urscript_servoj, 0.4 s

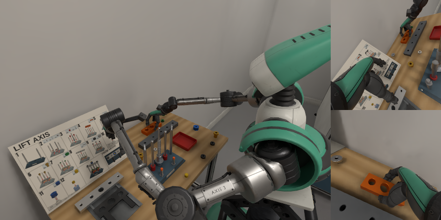R joints 64 35 -61 74 43 -50 58, 680 -160 782, 7 32 -95, 98 -21 0, 44, tips 15 17 124, 23 76 125, 7 76 125, -10 42 56, -22 42 51. L joints 73 48 -47 86 80 -75 -16, 606 217 965, 0 0 -100, -71 70 0, 96, tips 15 12 123, 23 -106 124, 6 -106 126, -10 -40 66, -22 -39 60. Torso joints 212. Base. Camera 160 678 1498, 39 -77 -51, -89 -46 1
servoj([1.1095, 0.6105, -1.0719, 1.2907, 0.7519, -0.8721, 1.0055]) # right
rq_move(138) # right
set_thumb([0.015, 0.017, 0.124]) # right
set_index([0.023, 0.076, 0.125]) # right
set_middle([0.007, 0.076, 0.125]) # right
set_ring([-0.010, 0.042, 0.056]) # right
set_little([-0.022, 0.042, 0.051]) # right
servoj([1.2785, 0.8347, -0.8167, 1.5054, 1.4033, -1.3150, -0.2774]) # left
rq_move(0) # left
set_thumb([0.015, 0.012, 0.123]) # left
set_index([0.023, -0.106, 0.124]) # left
set_middle([0.006, -0.106, 0.126]) # left
set_ring([-0.010, -0.040, 0.066]) # left
set_little([-0.022, -0.039, 0.060]) # left
set_torso([0.212])
set_base([0.000, 0.000, 0.0000])

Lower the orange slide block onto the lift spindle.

servoj([1.1126, 0.6152, -1.0690, 1.3017, 0.7522, -0.8819, 1.0087]) # right
rq_move(177) # right
set_thumb([0.016, 0.046, 0.116]) # right
set_index([0.022, 0.062, 0.123]) # right
set_middle([0.006, 0.062, 0.121]) # right
set_ring([-0.011, 0.042, 0.056]) # right
set_little([-0.021, 0.041, 0.051]) # right
servoj([1.2759, 0.8371, -0.8138, 1.5108, 1.3988, -1.3113, -0.2777]) # left
set_thumb([0.015, 0.007, 0.124]) # left
set_index([0.023, -0.101, 0.125]) # left
set_middle([0.006, -0.104, 0.125]) # left
set_little([-0.021, -0.039, 0.060]) # left
set_base([0.000, 0.000, 0.0001])
